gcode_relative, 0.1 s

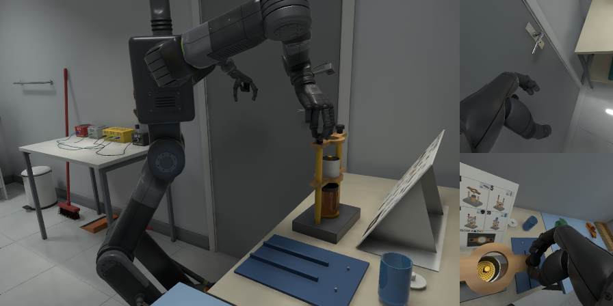R 401 -264 306, 0 0 -100, 18 -98 0, 23, tips 13 26 124, 25 64 126, 6 65 126, -10 43 56, -22 42 51. L 324 427 344, 0 0 -100, -100 -10 0, 70, tips 15 -4 124, 24 -89 126, 6 -90 126, -10 -40 66, -22 -39 59. Base. Camera 41 -1089 503, 12 96 -27, 99 -14 -5

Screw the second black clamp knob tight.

T1 G91 G1 X0.0 Y0.0 Z0.0 A0.0 B0.0 C9.6 S29.4
T1 M100 (thumb) 0.5 -2.4 0.3
T1 M100 (index) 0.0 3.5 0.3
T1 M100 (middle) -0.1 2.9 0.5
T1 M100 (ring) 0.1 -1.1 1.1
T1 M100 (little) -0.2 -0.5 1.1
T2 G91 G1 X0.0 Y0.0 Z0.0 A0.0 B0.0 C0.0 S70.5
